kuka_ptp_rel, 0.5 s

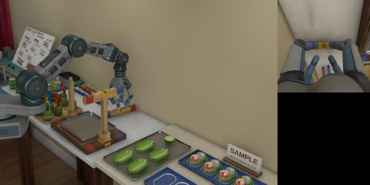R joints 22 -46 49 69 0 62 -131, 666 130 77, 0 0 -100, -90 44 0, 50, tips 0 -34 158, 34 0 158, 0 35 157, -34 0 157. Torso joints 585. Base. Camera 267 -1558 879, 26 88 -39, 96 -27 3

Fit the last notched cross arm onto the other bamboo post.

PTP_REL {A1 1.50, A2 -1.86, A3 5.11, A4 -1.30, A5 0.05, A6 -3.72, A7 0.33}
GRIP(26.8)
SET_thumb({thumb_x 0.0, thumb_y 13.5, thumb_z 0.0})
SET_index({index_x -13.5, index_y 0.0, index_z 0.0})
SET_middle({middle_x 0.0, middle_y -11.2, middle_z 0.0})
SET_ring({ring_x 12.3, ring_y 0.0, ring_z 0.0})
